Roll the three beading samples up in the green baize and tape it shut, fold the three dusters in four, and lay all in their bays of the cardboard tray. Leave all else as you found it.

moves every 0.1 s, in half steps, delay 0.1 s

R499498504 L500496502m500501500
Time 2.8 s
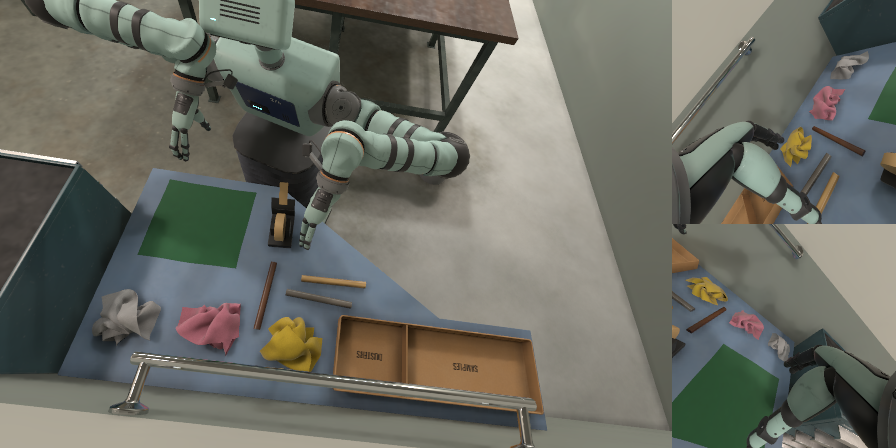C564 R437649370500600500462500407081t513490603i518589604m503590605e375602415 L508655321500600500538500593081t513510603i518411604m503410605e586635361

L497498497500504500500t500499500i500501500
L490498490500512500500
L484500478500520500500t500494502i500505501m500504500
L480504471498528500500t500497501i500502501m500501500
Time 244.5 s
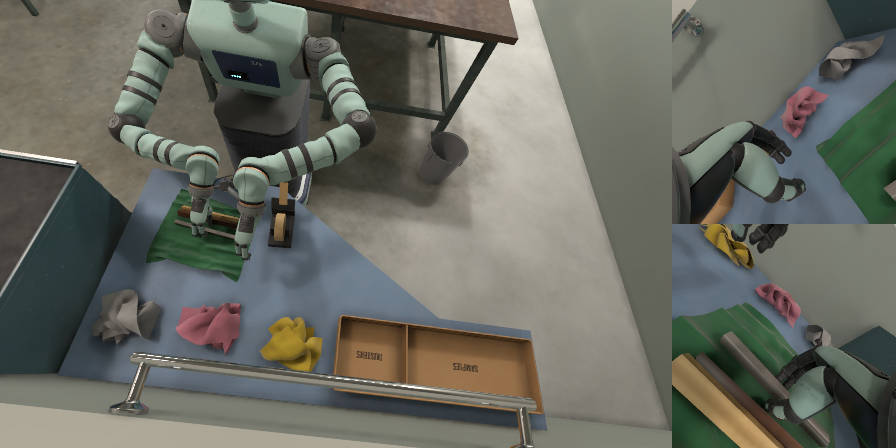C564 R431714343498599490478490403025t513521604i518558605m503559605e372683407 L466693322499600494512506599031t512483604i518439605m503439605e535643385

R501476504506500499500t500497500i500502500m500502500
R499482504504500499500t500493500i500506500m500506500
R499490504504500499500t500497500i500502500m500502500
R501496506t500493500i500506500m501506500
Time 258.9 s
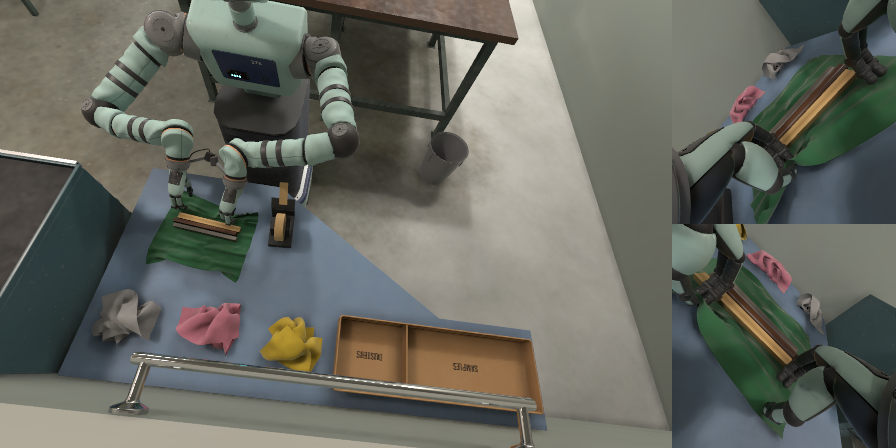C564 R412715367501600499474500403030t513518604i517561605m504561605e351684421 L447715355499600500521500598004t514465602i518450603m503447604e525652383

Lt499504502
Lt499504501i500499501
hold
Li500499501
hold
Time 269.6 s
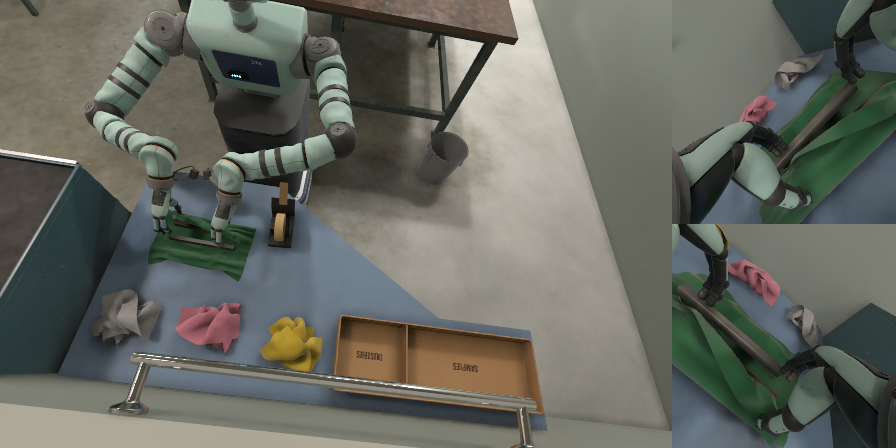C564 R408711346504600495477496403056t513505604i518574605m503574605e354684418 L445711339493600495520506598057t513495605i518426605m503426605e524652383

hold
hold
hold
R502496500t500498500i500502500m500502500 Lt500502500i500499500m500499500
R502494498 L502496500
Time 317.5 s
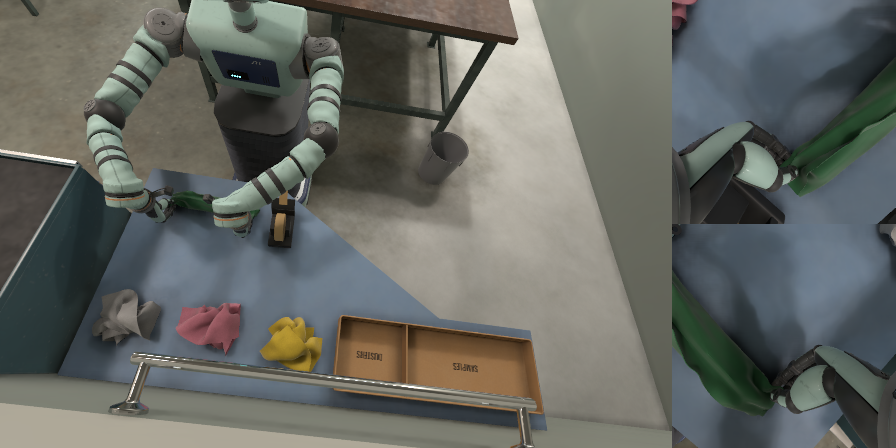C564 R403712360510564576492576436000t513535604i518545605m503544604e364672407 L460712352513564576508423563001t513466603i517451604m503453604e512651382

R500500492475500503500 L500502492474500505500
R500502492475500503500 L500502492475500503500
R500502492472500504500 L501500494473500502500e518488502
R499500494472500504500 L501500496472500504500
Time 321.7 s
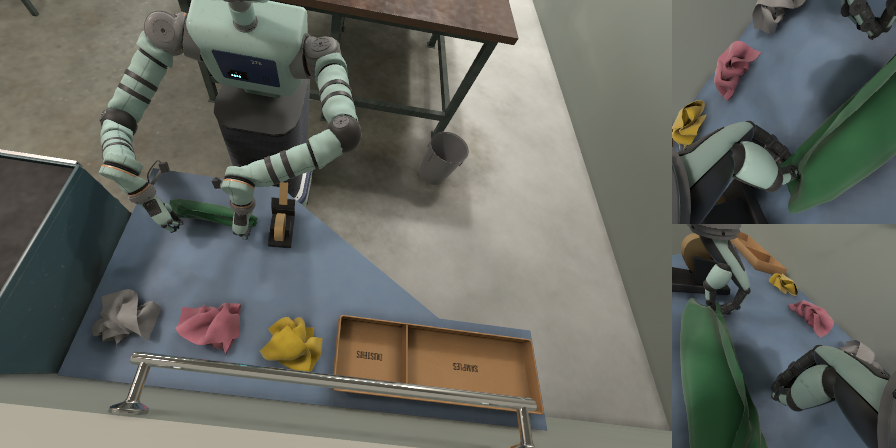C564 R412710345521596518539509408000t512537604i518544605m503543604e360692419 L459715346507594535511465593001t513466603i517451604m503452604e525646383

Rt501502499
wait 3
R502496509
R503496515
R504498519
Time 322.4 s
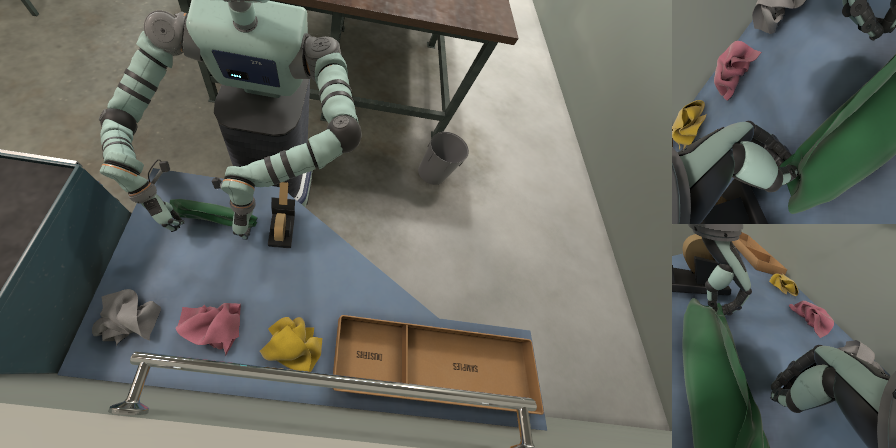C564 R413709346521596518539509408000t512536604i518544605m503543605e359692419 L459715346507594535511465593001t513466603i517451604m503452604e525646383

R505498522
R505496524
R505496524e500510508
R507496524
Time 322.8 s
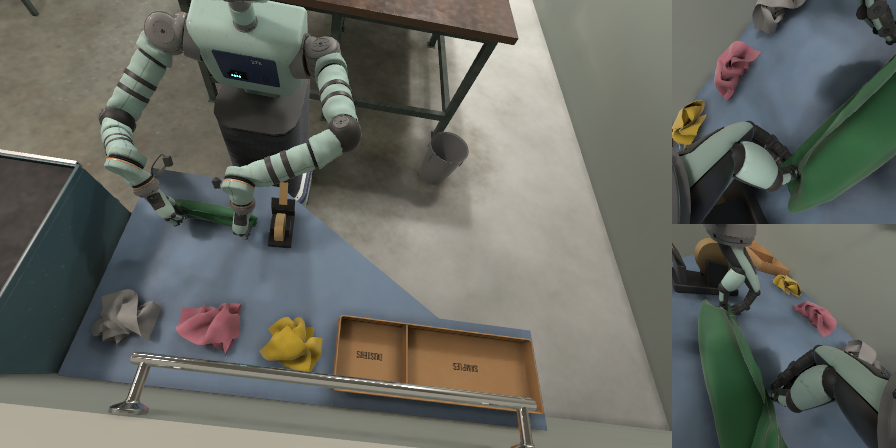C564 R414710351521596518539509408000t512536604i518544605m503543605e357693421 L459715346507594535511465593001t513466603i517451604m503452604e525646383

R507494524t501507498i499494498m500499499
R505496524t502512496i499492497m500497499
R503498523i499492497
R502498519
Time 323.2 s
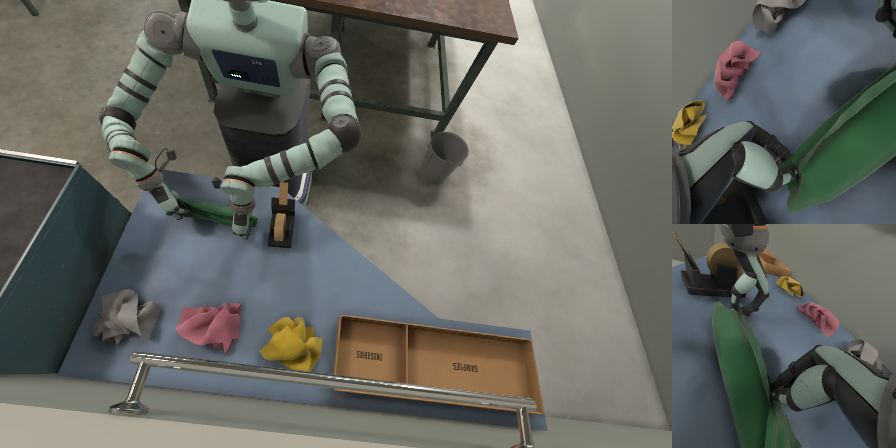C564 R415709356521596518539509408000t512538603i517543605m503542604e356694424 L459715346507594535511465593001t513466603i517451604m503452604e525646383

R503500513
R502500509
hold
hold
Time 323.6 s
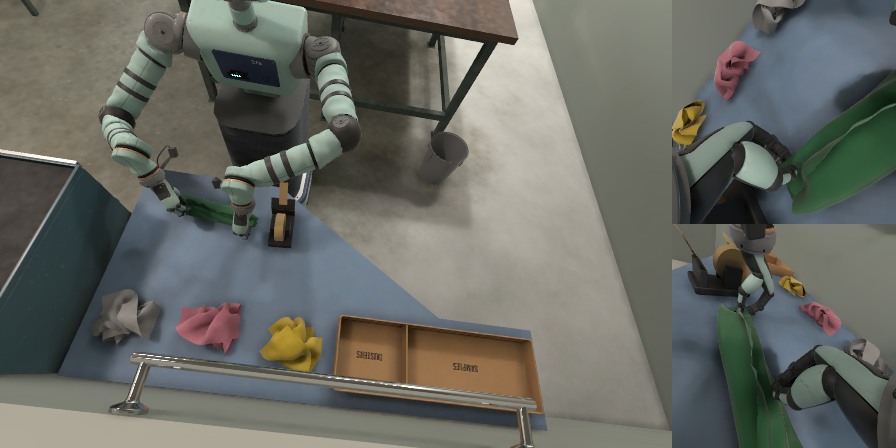C564 R415710358521596518539509408000t512538603i517544605m503542605e355695425 L459715346507594535511465593001t513466603i517451604m503452604e525646383

hold
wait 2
R502500502
R502502502
R500502502
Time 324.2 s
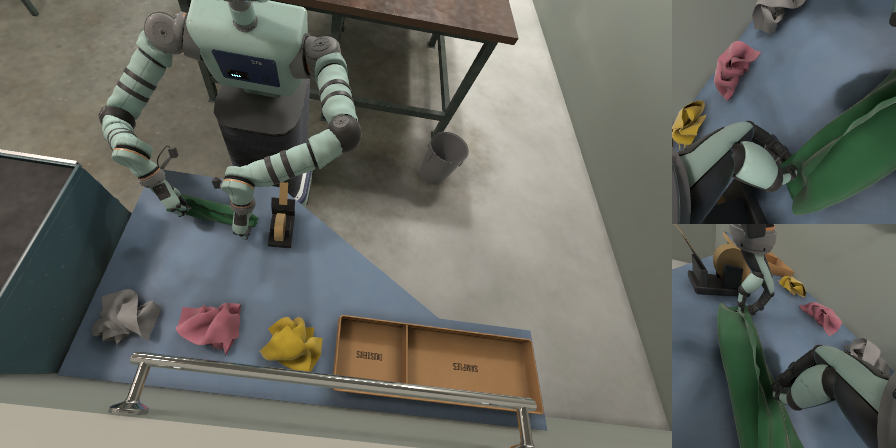C564 R415710358521596518539509408000t512538603i517544605m503542605e355695425 L459715346507594535511465593001t513466603i517451604m503452604e525646383

R500500500
R502500500
R502502502
hold
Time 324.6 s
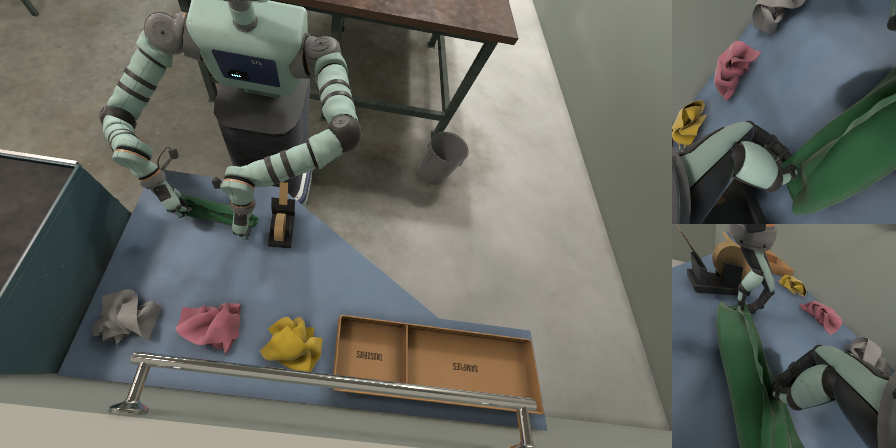C564 R415711358521596518539509408000t512538603i517544605m503542605e355696425 L459715346507594535511465593001t513466603i517451604m503452604e525646383

R502502502
R502504502
R500504502 L500498500
R500504502
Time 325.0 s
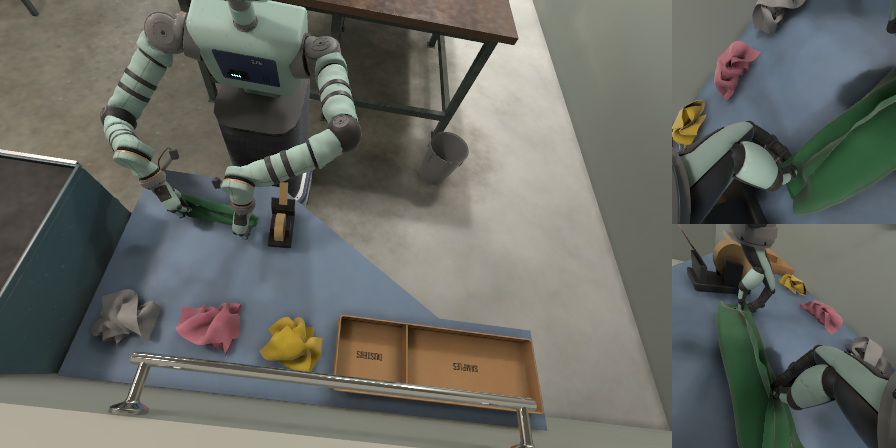C564 R415712358521596518539509408000t512539603i517544605m503542605e355696426 L459715346507594535511465593001t513466603i517451604m503452604e525646383

R502504502
hold
hold
R502500502
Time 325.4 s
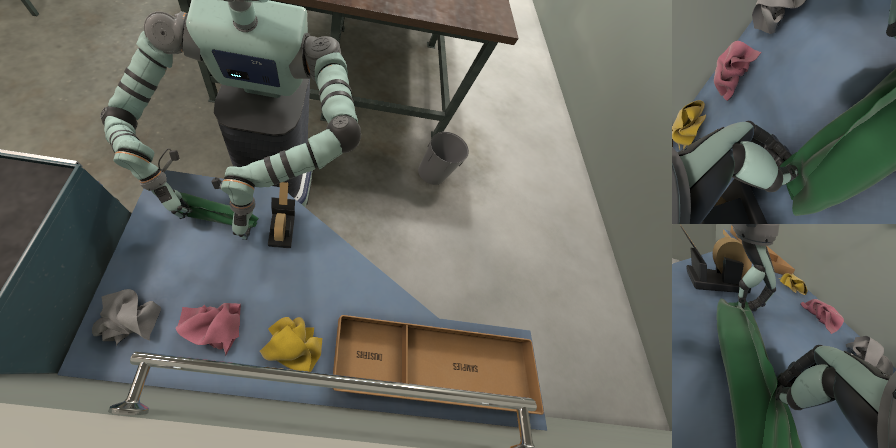C564 R415713358521596518539509408000t512539603i517544605m503542605e355697426 L459715346507594535511465593001t513466603i517451604m503452604e525646383

hold
hold
hold
R502494502
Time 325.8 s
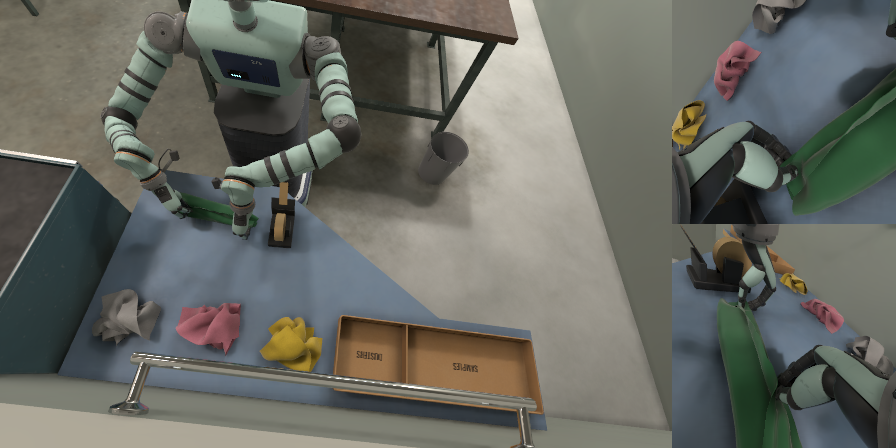C564 R415713358521596518539509408000t512539603i517544605m503542605e355697426 L459715346507594535511465593001t513466603i517451604m503452604e525646383

R502490498
R500486498500500502500
R500480498
R502478500
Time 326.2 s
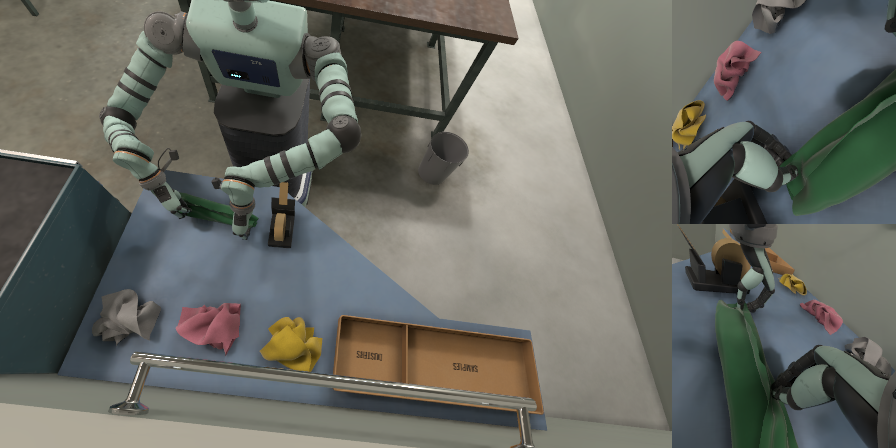C564 R415711357520596518539509408000t512538603i517544605m503542605e355696425 L459715346507594535511465593001t513466603i517451604m503452604e525646383

R501478504
R501482506
R500486508
R501492515
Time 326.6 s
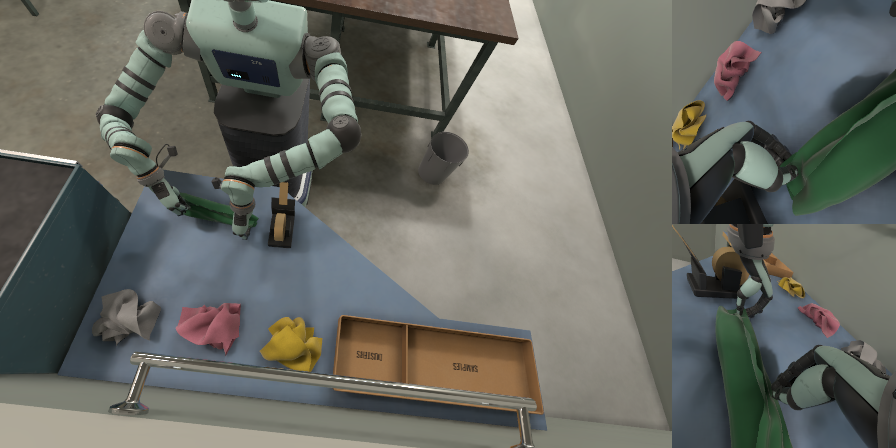C564 R415708358520596518539509408000t512538603i517544605m503542605e355693424 L459715346507594535511465593001t513466603i517451604m503452604e525646383

R504496519
R503498521t502506498i500493498m501499499
R502498519t501500500i501497499m500501500
R502502517t502505498i500494498m500499499e503512507
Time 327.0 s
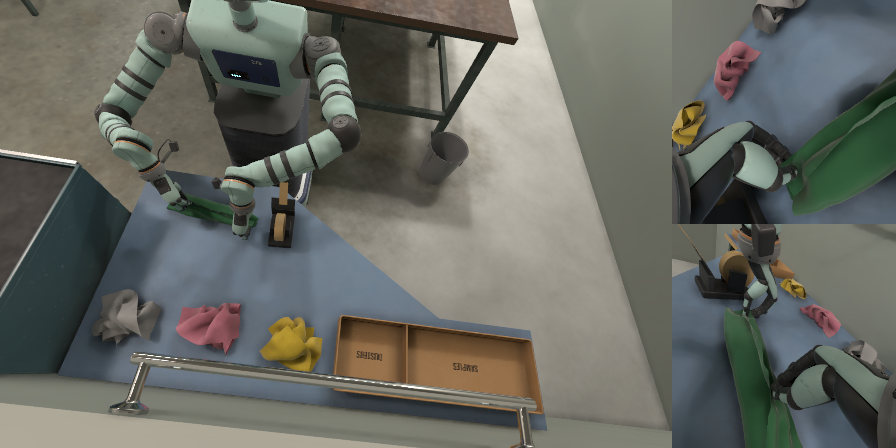C564 R415707361520596518539509408000t512538603i518544606m504543605e353693425 L459715346507594535511465593001t513466603i517451604m503452604e525646383

R503504515t502510496i499491496m500497498
R502504511
R500504508
hold
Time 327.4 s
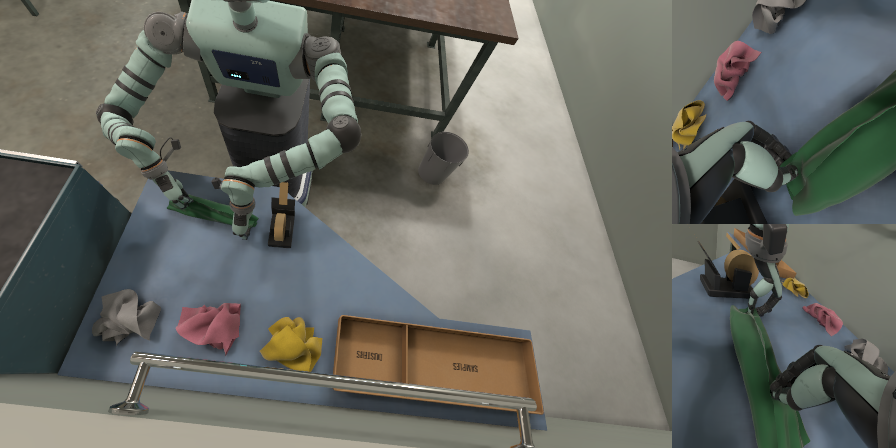C564 R416709364520596518539509408000t512538603i518543605m503542604e353695427 L459715346507594535511465593001t513466603i517451604m503452604e525646383

R502498502
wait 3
R502498502
R502500502
R502502502
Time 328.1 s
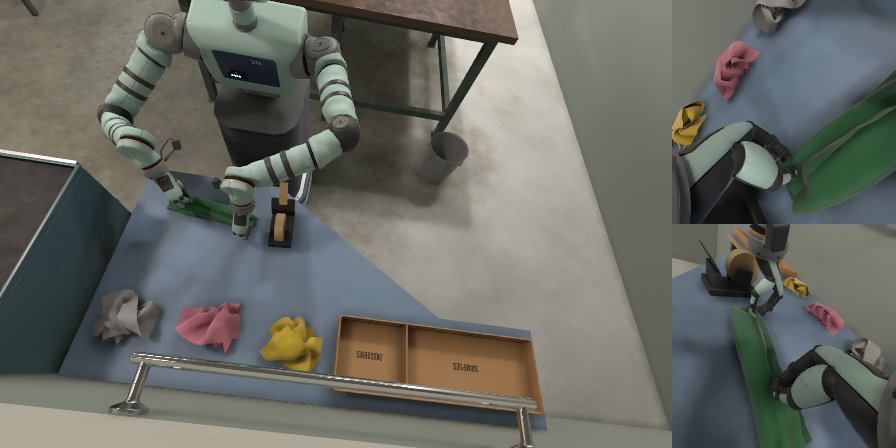C564 R416710364520596518539509408000t512538603i518543605m503542604e353696428 L459715346507594535511465593001t513466603i517451604m503452604e525646383

R500502502
R500500500
R500502500
R502502502
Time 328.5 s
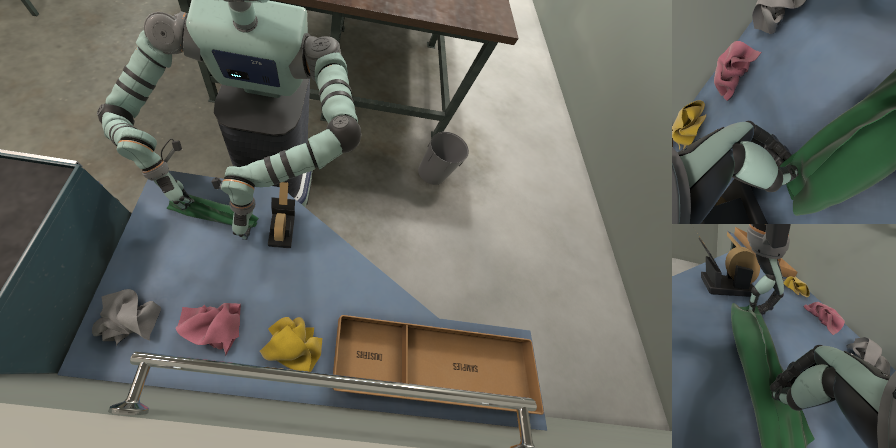C564 R416710364520596518539509408000t512538603i518543605m503542604e353696428 L459715346507594535511465593001t513466603i517451604m503452604e525646383

R502502502
R502504502
R502504502
R500496502
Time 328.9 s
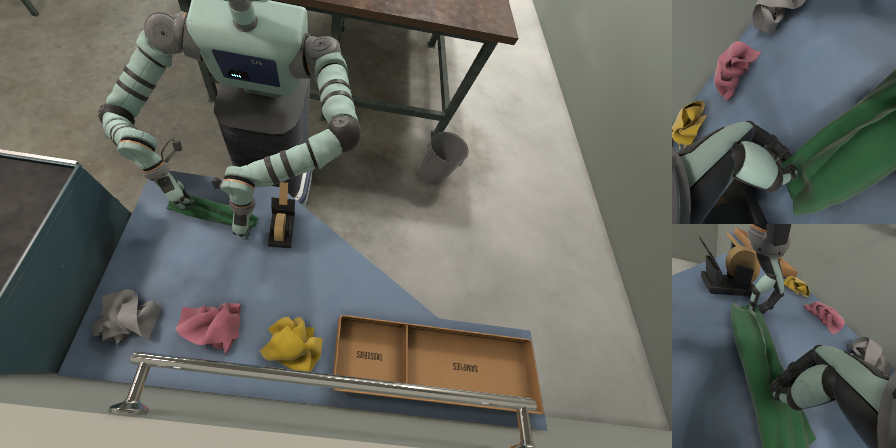C564 R416711364520596518539509408000t512538603i518543605m503542604e353696428 L459715346507594534511465593001t513466603i517451604m503452604e525646383

hold
R502498500
hold
hold
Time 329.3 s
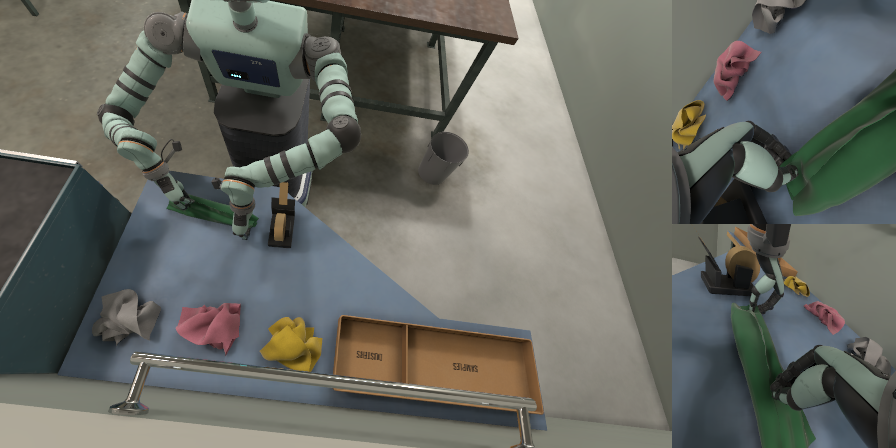C564 R416711364520596518539509408000t512538603i518543605m503542604e353696428 L459715346507594535511465593001t513466603i517451604m503452604e525646383

hold
hold
R502500502
hold
hold
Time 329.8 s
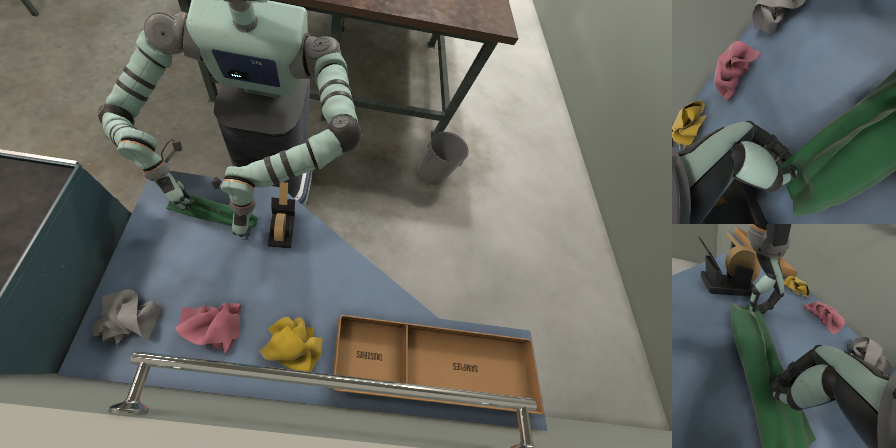C564 R416711364520596518539509408000t512538603i518543605m503542604e353696428 L459715346507594535511465593001t513466603i517451604m503452604e525646383

hold
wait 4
L500496500498500500500t500499500i500502500m500499501
L500496500496500501500t499507501i501496501m500495501
L502498500496500501500t499508502m500495501
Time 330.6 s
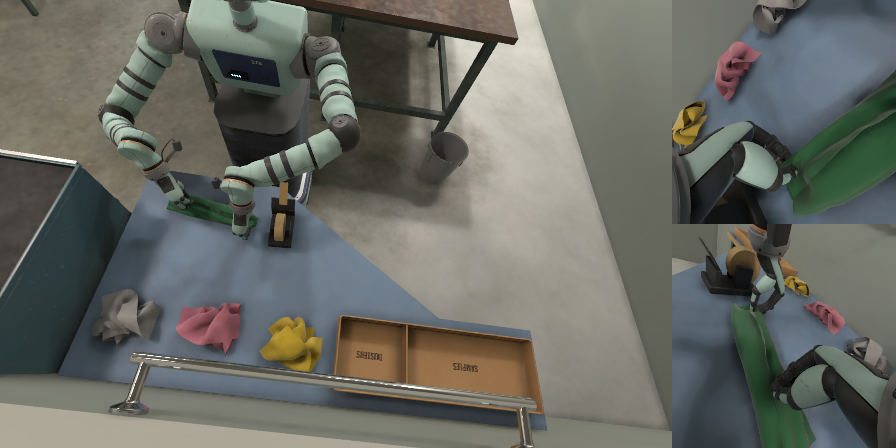C564 R416711364520596518539509408000t512538603i518543605m503542604e353696428 L459715346507594534511466593003t513467603i517451605m503452605e525646383

L502498498496500501500t500513501i501492500m500492500
L500494500494500501500t500505500i500497500m500497500
L498482502492500500500t500506500i500495500m500495500
L500470502487500501500t500502500i500498500m500498500
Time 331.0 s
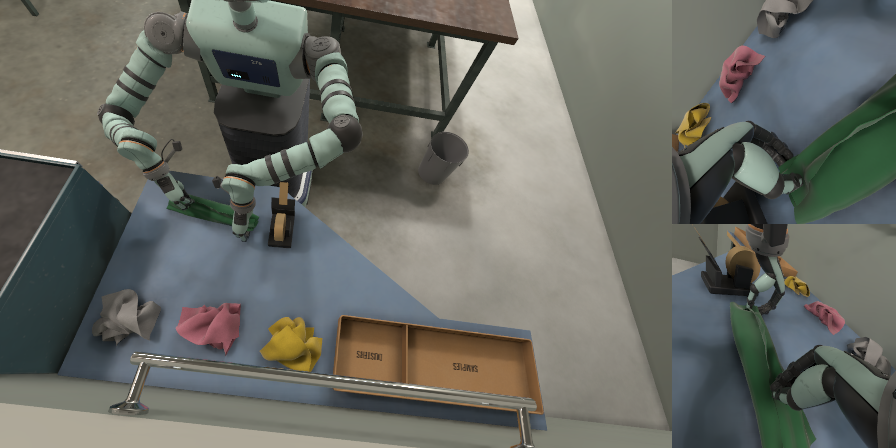C564 R416711364520596518539509408000t512538603i518543605m503542604e353696428 L459714345507595529512470595019t513477604i518445605m503445605e526646383

L502456502485500503500t500504500i500496500m500496500
L505444507485500503500
L509424516485500503500t500503500m500497500
L517410526485500505500i500498500
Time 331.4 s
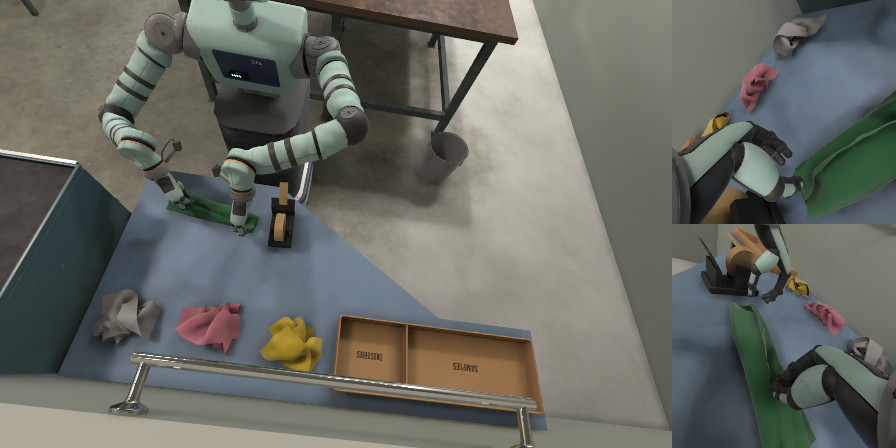C564 R416711364520596518539509408000t512538603i518543605m503542604e353696428 L459704346505598518512481597027t513480604i518441605m503441605e529640384

L525412534485500505500
L533422538485500503500t500502500m500499500
L548434543487498503500t500501500i500499500
L560444550489498504500t500501500m500499500
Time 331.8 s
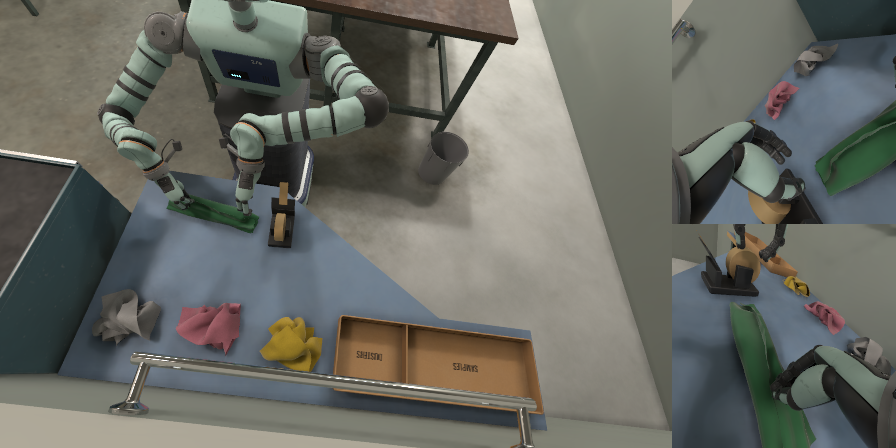C564 R416711364520596518539509408000t512538603i518543605m503542604e353696428 L465686353501600506512494599030t512482604i518439605m503439605e539629390

L564462551491500502500
L561480548494500501500
L555490545494500499500
L548496541496500499500
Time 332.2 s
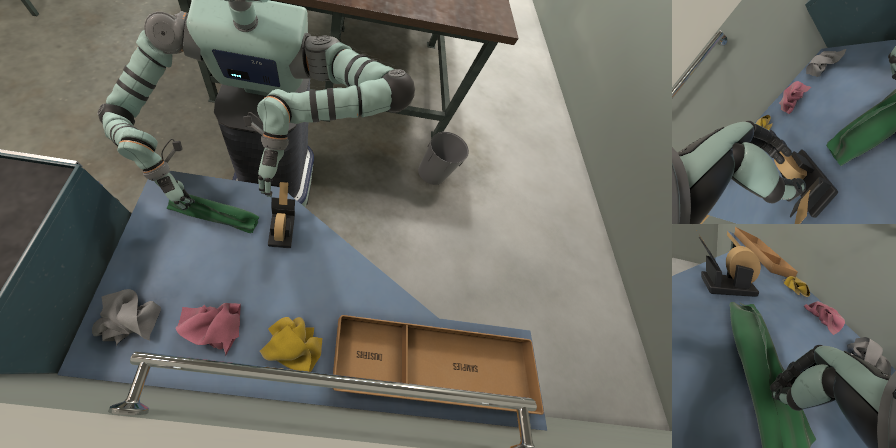C564 R416711364520596518539509408000t511538603i518542605m503542604e353696428 L479679363499600498512502599031t512483604i518439605m503438605e554624400

L536500531498500500500
L524502520
L512500511
hold
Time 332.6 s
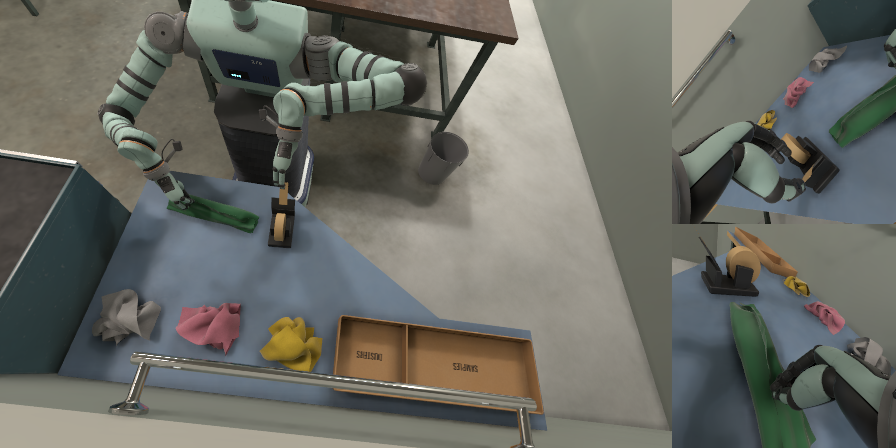C564 R416711364520596518539509408000t511538603i518542605m503542604e353696428 L486679369499600496512505599031t512483604i518439605m503438605e563625407

hold
hold
hold
L502504502500498500500
L504512501500496500500t500499500
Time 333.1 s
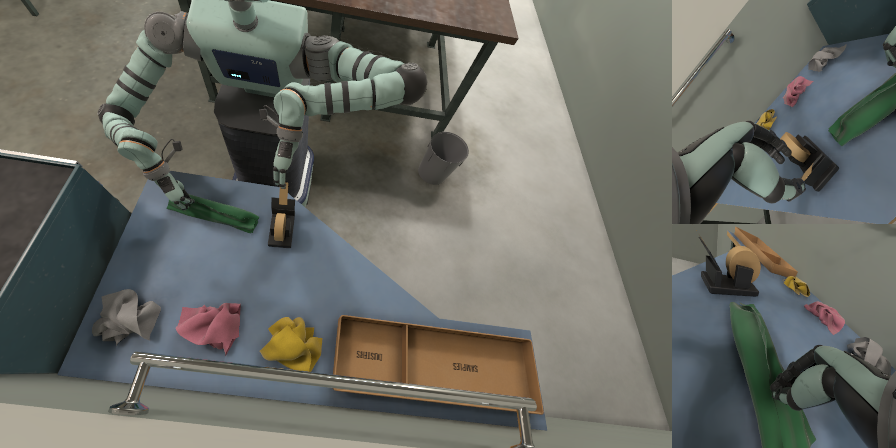C564 R416711364520596518539509408000t511538603i518542605m503542604e353696428 L486680369499600496512504599031t512483604i518439605m503438605e563625407

L504520501500494500500i500501500m500501500
L502524500498494500500t501500500i500499500m501500500
L502522500498496500500t501496500i500502500m500501500
L502520500500498500500t500499500i500501500m500501500
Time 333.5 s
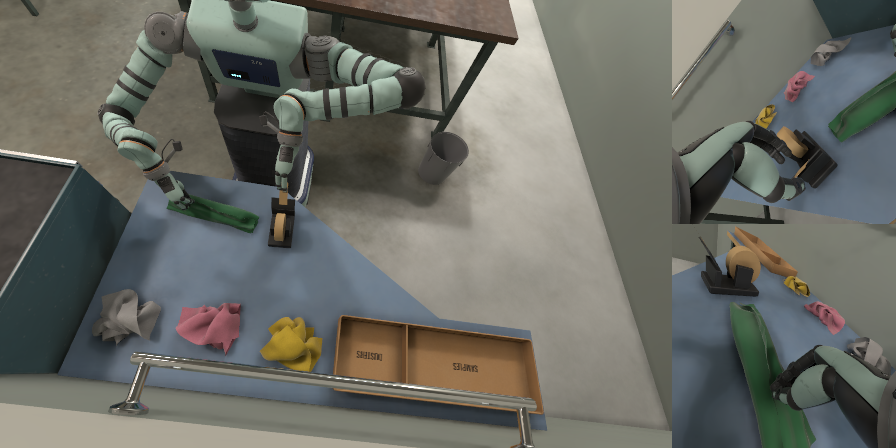C564 R416711364520596518539509408000t511538603i518542605m503542604e353696428 L487685369499600495508505600030t513482604i518439605m504439605e562627406

L500518500t500497500i500502500
L500516500t500501500m500501500
L500512500
L500506500
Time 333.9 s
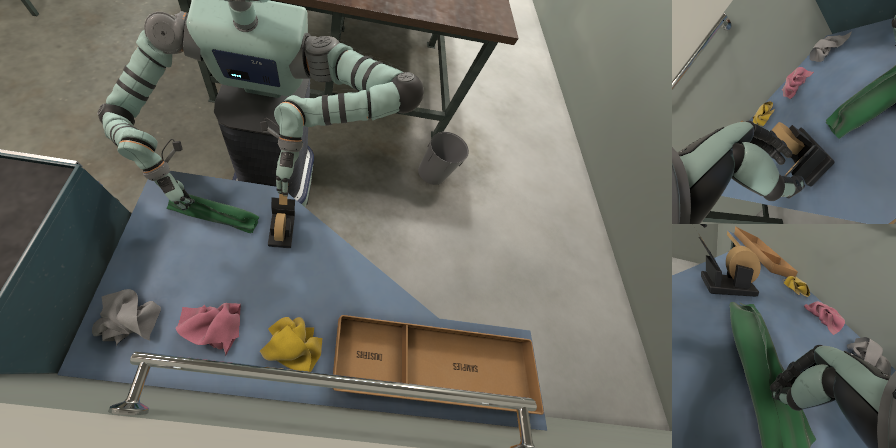C564 R416711364520596518539509408000t511538603i518542605m503542604e353696428 L487689368499600496507504600027t513480604i518441605m503440605e562629404

L500502500
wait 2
L500496502
Lt500498500i500502500m500502500
Lt500497500i500501500m500501500
